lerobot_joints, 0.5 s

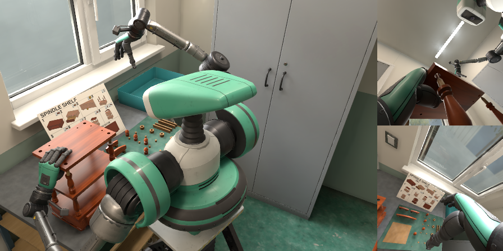R joints 113 37 -74 79 -103 94 -140, 556 -168 570, 0 0 -100, 100 0 0, 96, tips 15 -12 123, 21 106 124, 4 106 125, -13 107 122, -28 104 102. L joints 9 39 -14 87 -2 75 56, 445 190 346, 41 -90 15, 20 -7 -98, 8, tips 20 -36 124, 22 -60 125, 3 -59 123, -12 -58 120, -27 -60 109. Torso joints 366. Base. Camera -485 547 1112, 56 -60 -57, -72 -70 3
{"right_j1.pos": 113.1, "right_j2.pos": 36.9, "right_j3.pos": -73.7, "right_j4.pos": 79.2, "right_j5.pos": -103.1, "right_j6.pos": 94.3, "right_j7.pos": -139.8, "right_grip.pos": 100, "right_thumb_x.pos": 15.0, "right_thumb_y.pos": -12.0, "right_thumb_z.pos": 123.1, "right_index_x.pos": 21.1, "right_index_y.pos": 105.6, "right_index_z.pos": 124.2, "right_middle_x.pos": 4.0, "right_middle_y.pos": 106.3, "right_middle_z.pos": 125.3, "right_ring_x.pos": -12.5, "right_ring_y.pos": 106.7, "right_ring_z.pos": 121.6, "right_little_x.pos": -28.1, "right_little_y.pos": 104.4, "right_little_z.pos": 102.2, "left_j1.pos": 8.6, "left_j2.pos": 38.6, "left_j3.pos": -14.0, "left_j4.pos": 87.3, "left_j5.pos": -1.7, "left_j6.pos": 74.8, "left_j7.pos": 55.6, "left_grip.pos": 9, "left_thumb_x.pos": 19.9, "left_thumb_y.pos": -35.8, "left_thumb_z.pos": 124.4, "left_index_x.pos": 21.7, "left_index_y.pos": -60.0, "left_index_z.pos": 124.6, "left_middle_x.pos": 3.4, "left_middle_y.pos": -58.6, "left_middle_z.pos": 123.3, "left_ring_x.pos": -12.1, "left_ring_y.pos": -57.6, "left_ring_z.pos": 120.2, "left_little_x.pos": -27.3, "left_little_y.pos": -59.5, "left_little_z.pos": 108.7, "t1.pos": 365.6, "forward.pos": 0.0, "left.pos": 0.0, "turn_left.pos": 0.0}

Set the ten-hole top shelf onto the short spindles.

{"right_j1.pos": 113.1, "right_j2.pos": 36.9, "right_j3.pos": -73.7, "right_j4.pos": 79.4, "right_j5.pos": -103.1, "right_j6.pos": 94.3, "right_j7.pos": -139.8, "right_grip.pos": 100, "right_thumb_x.pos": 14.9, "right_thumb_y.pos": -12.0, "right_thumb_z.pos": 123.1, "right_index_x.pos": 21.1, "right_index_y.pos": 105.6, "right_index_z.pos": 124.3, "right_middle_x.pos": 3.9, "right_middle_y.pos": 106.3, "right_middle_z.pos": 125.3, "right_ring_x.pos": -12.6, "right_ring_y.pos": 106.7, "right_ring_z.pos": 121.6, "right_little_x.pos": -28.2, "right_little_y.pos": 104.3, "right_little_z.pos": 102.2, "left_j1.pos": 8.7, "left_j2.pos": 37.3, "left_j3.pos": -14.6, "left_j4.pos": 84.8, "left_j5.pos": -1.8, "left_j6.pos": 77.2, "left_j7.pos": 54.7, "left_grip.pos": 0, "left_thumb_x.pos": 17.9, "left_thumb_y.pos": -56.4, "left_thumb_z.pos": 116.3, "left_index_x.pos": 20.7, "left_index_y.pos": -47.4, "left_index_z.pos": 119.7, "left_middle_x.pos": 3.6, "left_middle_y.pos": -55.6, "left_middle_z.pos": 122.0, "left_ring_x.pos": -12.1, "left_ring_y.pos": -57.3, "left_ring_z.pos": 120.0, "left_little_x.pos": -26.7, "left_little_y.pos": -58.5, "left_little_z.pos": 108.2, "t1.pos": 365.6, "forward.pos": -0.1, "left.pos": 0.0, "turn_left.pos": 0.0}
